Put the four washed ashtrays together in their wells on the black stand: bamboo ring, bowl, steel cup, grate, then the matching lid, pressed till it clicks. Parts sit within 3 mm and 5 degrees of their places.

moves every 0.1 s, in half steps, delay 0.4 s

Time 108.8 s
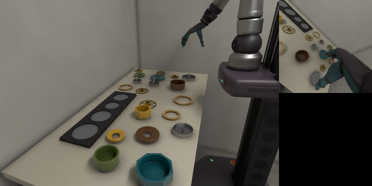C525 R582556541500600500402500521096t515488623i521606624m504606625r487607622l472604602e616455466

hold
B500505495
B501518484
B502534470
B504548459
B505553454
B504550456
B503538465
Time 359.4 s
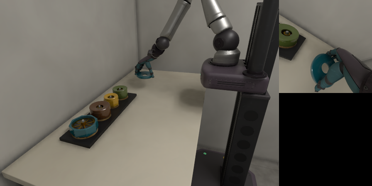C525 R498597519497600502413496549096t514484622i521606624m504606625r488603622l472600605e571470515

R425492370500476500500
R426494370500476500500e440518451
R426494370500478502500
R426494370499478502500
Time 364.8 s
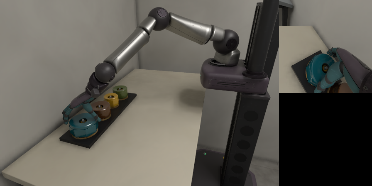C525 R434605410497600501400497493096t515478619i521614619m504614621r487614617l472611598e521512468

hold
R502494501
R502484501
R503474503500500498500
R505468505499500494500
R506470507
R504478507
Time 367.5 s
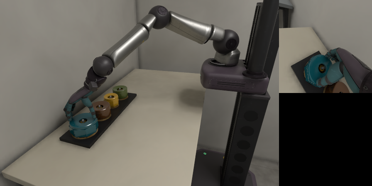C525 R434600411500600500400500493085t515497624i521597626m504597625r488598622l472596606e521510470

R507528502
R507518502t501501501m500503502
R507506502t501502501
R507492502t502502501i501501500
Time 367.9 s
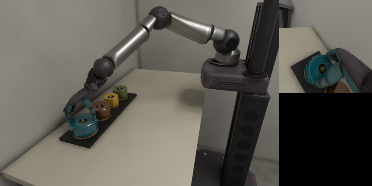C525 R434601411498600500400498493086t514495624i521597626m504596624r488598622l472596606e521511469

R507484502m500504502
R505482503
hold
Rt499499500i500499500m500499500
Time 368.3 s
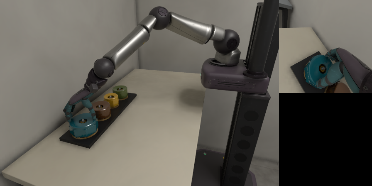C525 R434601411498600500400498493085t514496625i521597625m504596625r488598622l472596606e521511470

Rm500498499
hold
hold
R530484503t500494499i500507500m500507500r500507500l500507497
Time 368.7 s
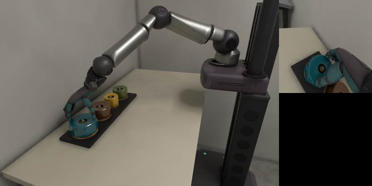C525 R434599411500600501400500493087t516497625i521598625m504600626r488598622l472596606e521510471

R559470506e525442510
R593452508t500495499e543408516
R616440510
R631434513500500500500
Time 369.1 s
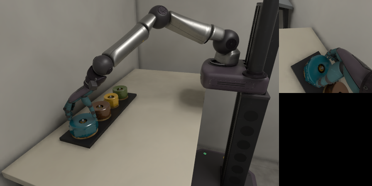C525 R435599411500600500400500493089t515495625i521599625m504599625r488600622l472598606e521509471

R637432511
R637434511
R630436511
R612446509
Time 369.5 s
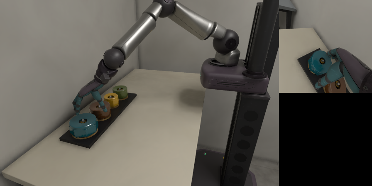C525 R453589413499600500400499493096t515490624i522604625m504604626r488605622l472603603e529494474

R586458507
R557474504
hold
hold
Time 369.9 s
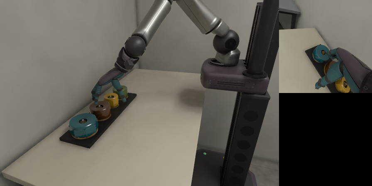C525 R470581414499600500400499493096t515490624i522604625m504604626r488605622l472603603e542478477

hold
hold
hold
hold
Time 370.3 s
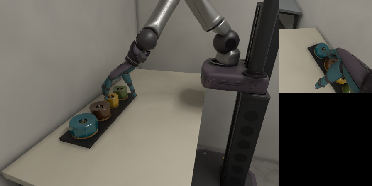C525 R477578414500600500400500493096t515490624i522604625m504604626r488605622l472603603e546474477

hold
hold
R502498501
hold
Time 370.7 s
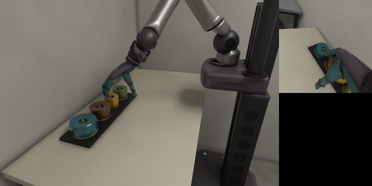C525 R477578414500600500400500493096t515490624i522604625m504604626r488605622l472603603e547474477

hold
hold
hold
hold
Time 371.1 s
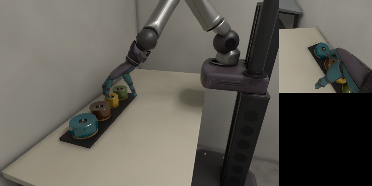C525 R477578414500600500400500493096t515490624i522604625m504604626r488605622l472603603e547474477

done
